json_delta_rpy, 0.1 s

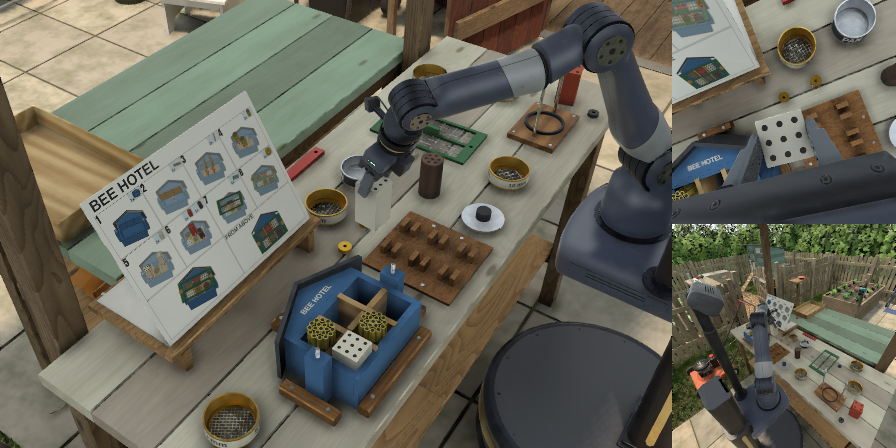R 470 418 227, 34 -4 -94, -8 -100 1, 51. Base. Camera -120 1369 1139, 43 -60 -67, -81 -58 0

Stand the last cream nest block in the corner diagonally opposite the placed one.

{"arm": {"position": {"x": -10.1, "y": 21.3, "z": 1.7}, "rotation": {"roll": 0.2, "pitch": -0.1, "yaw": 1.1}, "grip": 0.41}}
